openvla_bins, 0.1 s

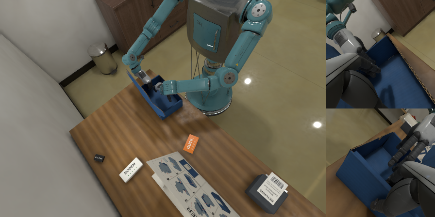R -95 -149 1144, 14 46 88, 65 63 -43, 3, tips 14 37 125, 17 55 121, 4 54 119. L 2 -85 1059, 14 46 88, 68 59 -42, 96, tips 15 12 123, 21 -104 125, 4 -106 126. Base. Camera 960, -14 -46 -88

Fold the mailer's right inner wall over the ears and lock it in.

128 128 128 128 128 128 0 125 104 142 129 148 138 128 143 137 127 119 118 128 128 128 249 128 125 129 128 134 129 128 132 128 128 128 128
